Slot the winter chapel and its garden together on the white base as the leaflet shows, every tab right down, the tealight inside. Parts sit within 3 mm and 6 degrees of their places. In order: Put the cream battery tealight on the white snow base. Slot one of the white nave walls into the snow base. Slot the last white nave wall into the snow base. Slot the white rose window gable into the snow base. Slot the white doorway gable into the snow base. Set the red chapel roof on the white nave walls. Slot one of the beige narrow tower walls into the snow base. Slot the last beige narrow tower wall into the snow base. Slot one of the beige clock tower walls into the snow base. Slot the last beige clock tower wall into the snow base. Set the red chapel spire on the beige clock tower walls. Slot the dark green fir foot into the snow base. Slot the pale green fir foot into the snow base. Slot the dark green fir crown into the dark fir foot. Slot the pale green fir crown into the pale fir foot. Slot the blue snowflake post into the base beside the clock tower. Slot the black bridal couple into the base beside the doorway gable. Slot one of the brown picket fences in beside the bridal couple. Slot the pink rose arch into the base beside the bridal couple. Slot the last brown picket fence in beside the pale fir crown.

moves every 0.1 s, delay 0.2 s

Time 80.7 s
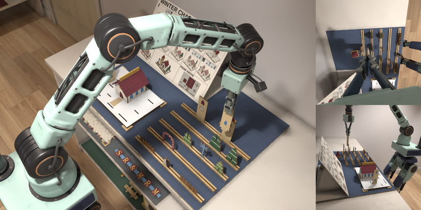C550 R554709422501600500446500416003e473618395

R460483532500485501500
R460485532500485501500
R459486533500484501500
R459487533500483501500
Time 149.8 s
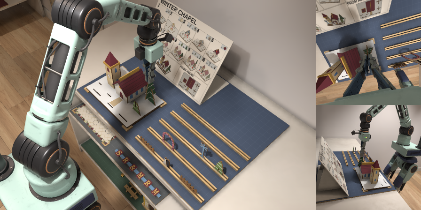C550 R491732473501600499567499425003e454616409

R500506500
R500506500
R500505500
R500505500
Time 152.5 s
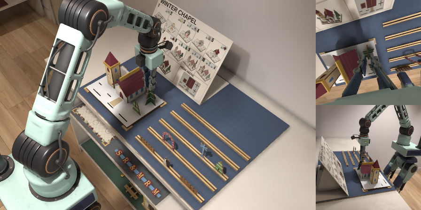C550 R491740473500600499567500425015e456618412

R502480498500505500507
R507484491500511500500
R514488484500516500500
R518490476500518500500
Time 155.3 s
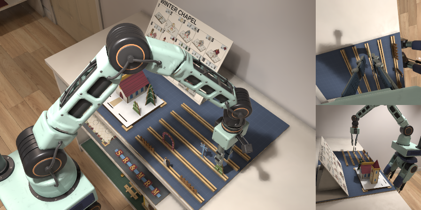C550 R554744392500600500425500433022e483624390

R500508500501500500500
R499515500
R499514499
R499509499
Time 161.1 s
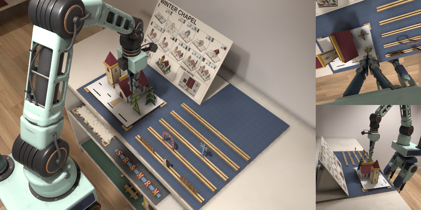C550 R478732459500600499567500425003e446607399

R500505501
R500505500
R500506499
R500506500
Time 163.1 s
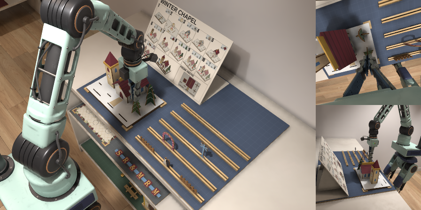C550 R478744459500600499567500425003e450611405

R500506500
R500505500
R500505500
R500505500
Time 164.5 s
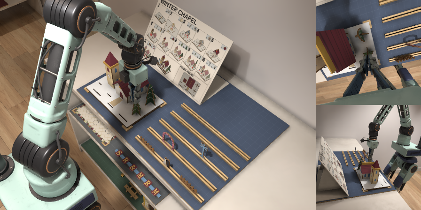C550 R478746459500600500567500425013e450612406

R500498500
R499492500500499500500
R499486500500500500500
R501483499500504500500
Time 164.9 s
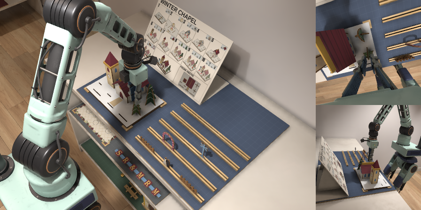C550 R478745459500600499567500426015e450612405

R505483497500509500507
R510485493500513500500
R515487488500517500500
R519489484500518500500
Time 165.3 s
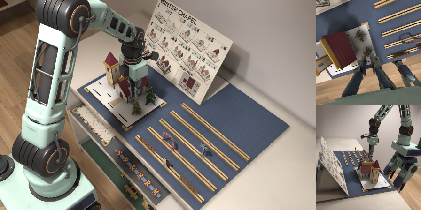C550 R480738457500600500557500418022e448609401

R522490482500519500500
R526492479500519500500
R528494478500519500500
R531495476499519500500
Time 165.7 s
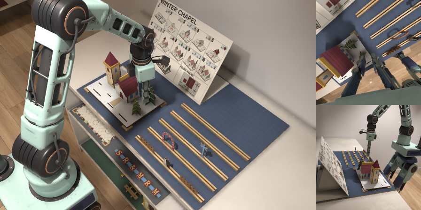C550 R489733449500600500532500405022e448607397

R532497474499519500500
R533499473500519500500
R534500473500519499500
R535501472500519499500
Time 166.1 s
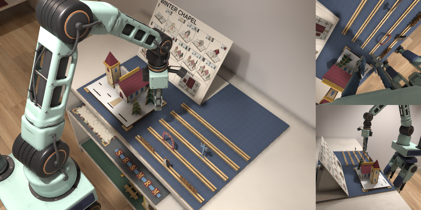C550 R503732438499600500503500400022e452607394

R534503472500519500500
R534504472500519500500
R533505473499518500500
R532505474499518499500
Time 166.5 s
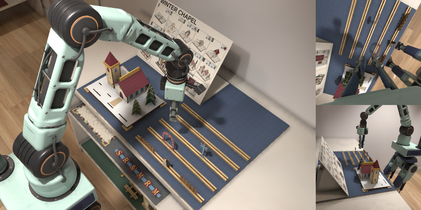C550 R518733426499600500474500403022e458609393

R529507476500519499500
R528507477500519499500
R525508479500519500500
R521508481500518500500
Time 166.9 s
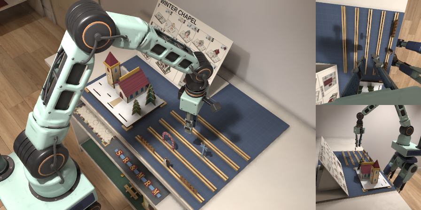C550 R531735415500600500448500415022e465612393

R518508484500516499500
R514507487500513499500
R510505491500510499500
hold
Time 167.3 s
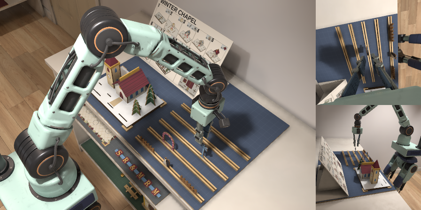C550 R539739408500600500428500430022e471616394

R500501499
hold
hold
R500506501
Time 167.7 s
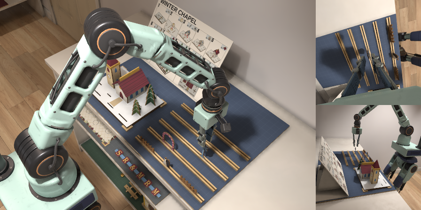C550 R540740407500600500426500433022e472617394

R500513502
R500518501500500501500
R500518500
R500513500
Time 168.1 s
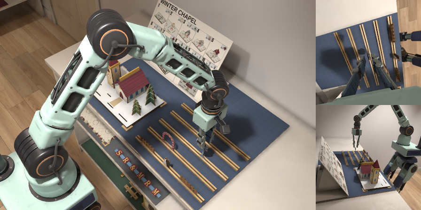C550 R540745407500600500426500433022e474619395

R500508500
hold
hold
R500500500500500500478
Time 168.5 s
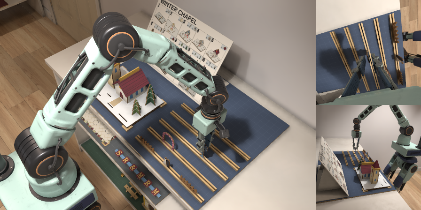C550 R540749407500600500426500433022e476621396

hold
hold
hold
hold
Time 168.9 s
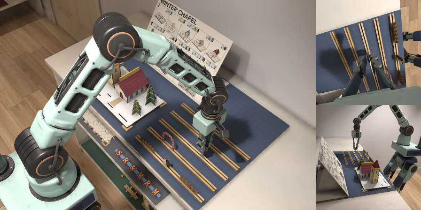C550 R540749407500600500426500433004e476621396

hold
R500498500
R501490500
R501480499
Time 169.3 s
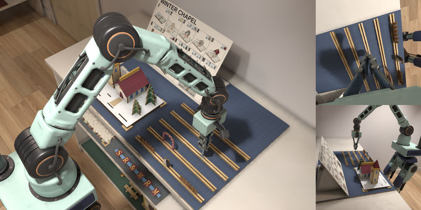C550 R540748407500600500426500433004e476621396

R498472501
R493470504
R485471509
R477473515
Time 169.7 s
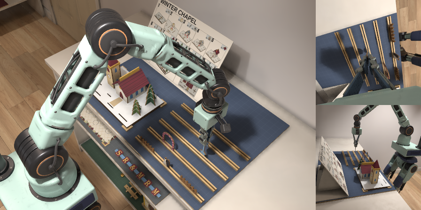C550 R539737408500600500426500433004e470616394

R468477520499501500500
R462480525
R458483527
R456486528
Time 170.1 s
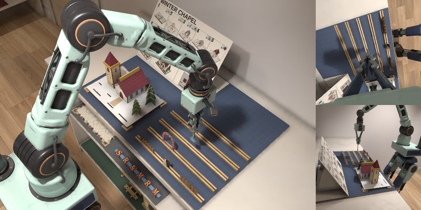C550 R526727416501600500425500434004e457608392

R455490528
R455493529
R454496530
R454498530500501501500
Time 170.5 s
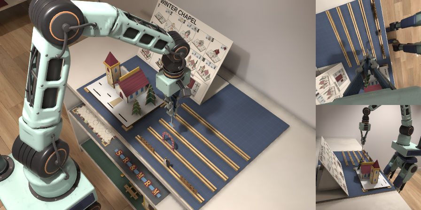C550 R507722429500600500425500434004e445603390

R454501529
R455503530
R455505531
R457506532
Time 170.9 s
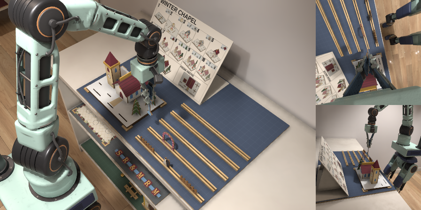C550 R486722442500600499424500435004e438602390

R458508532
R458509533501501500500
R459511534
R460512535
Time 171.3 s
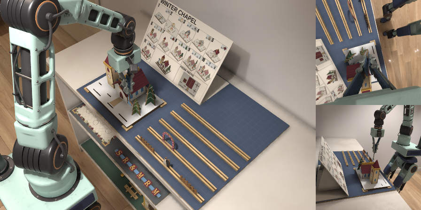C550 R468726456500600499424500435004e433603396

R462513536
R463514537
R464514538
R466514538501499501500
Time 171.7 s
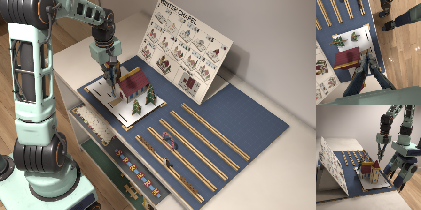C550 R450731472500600499424500435004e428608407

R470514536
R475514535501499500500
R481513532501499500500
R487511529
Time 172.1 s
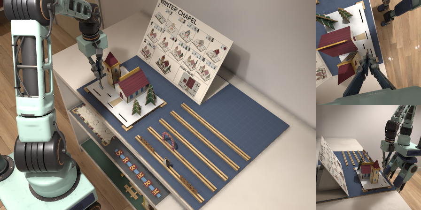C550 R437737488500600499424500434004e424617419

R495508522501499500500
R501505515
R502504508
R501503502
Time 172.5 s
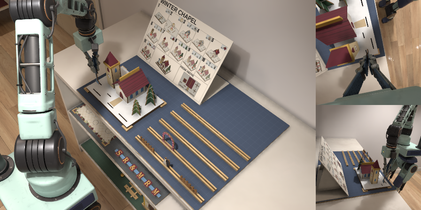C550 R434741498500600499425500433004e422624426

hold
R500500500
hold
hold
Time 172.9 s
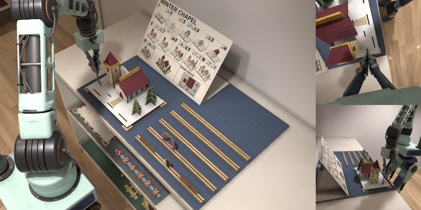C550 R434742499500600500425500433004e422624427

hold
R501501500
R502502501
R503503501
R503503501
R502503501
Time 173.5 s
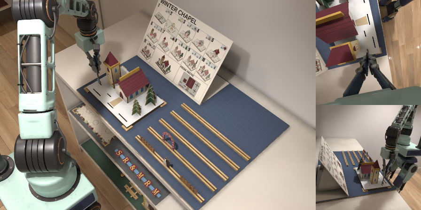C550 R435743499500600500425500434004e423625427

R500504500
R499506500
R500506500
R500505500
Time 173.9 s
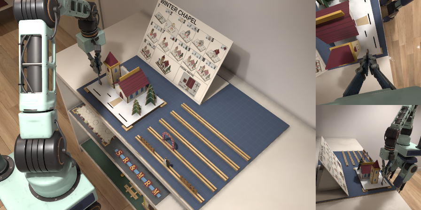C550 R435745499500600500425500434004e423626428

R500505500
R500506500
R500506500
R500505500
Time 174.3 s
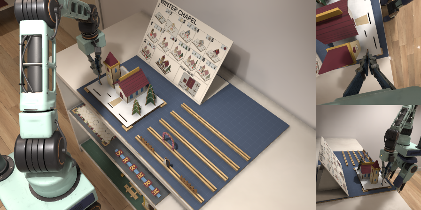C550 R435747500500600500425500433004e423627429

R500500500
hold
hold
hold
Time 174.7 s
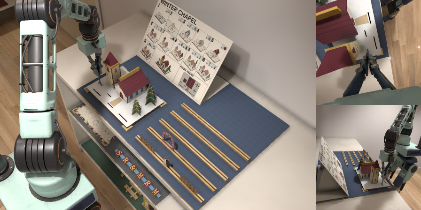C550 R435748500500600500425500433004e423627429

hold
hold
R500500500500500500510
R500500500500500500507
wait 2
R500499500
